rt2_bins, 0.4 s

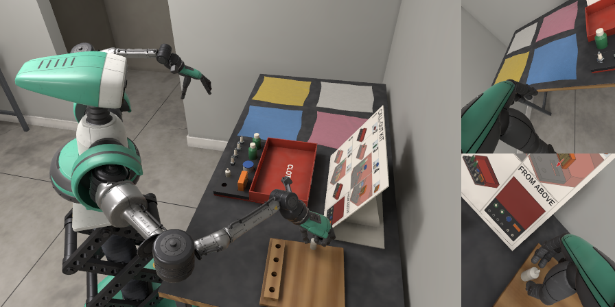R 591 -416 51, 0 0 -100, 94 -33 0, 30, tips 15 24 124, 24 69 126, 6 69 125, -10 41 66, -22 39 59. L 420 357 190, -1 0 -100, -100 1 1, 96, tips 15 12 123, 21 -106 124, 4 -106 125, -13 -107 122, -28 -104 102. Base. Camera 174 -1024 975, 21 75 -63, 95 -31 -5

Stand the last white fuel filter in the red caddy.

0 128 128 125 128 128 128 178 128 130 128 128 128 128 128 127 128 128 128 128 128 128 128 128 128 128 128 128 128 0 128 128 128 128 128 128 128 128 128 128 128 128 128 128 128 128 128 128
